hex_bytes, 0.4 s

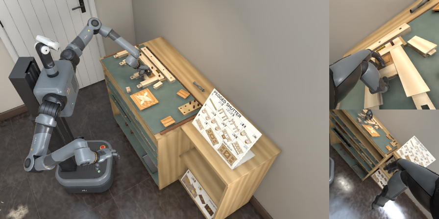R -323 1289 725, 1 100 -1, 68 0 73, 96, tips 17 -13 122, 29 106 123, 6 107 125, -18 107 121. L -155 1431 1564, 2 100 -5, -76 -2 -65, 16, tips 17 -23 108, 26 -67 109, 6 -45 64, -14 -42 57. Base. Camera 2294, 0 76 65, 100 0 0

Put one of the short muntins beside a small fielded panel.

8008008008008008000008008008008008008008008008008008008008007F97E3800800800D927F085C81D80C7AC824800800800800800800800800800
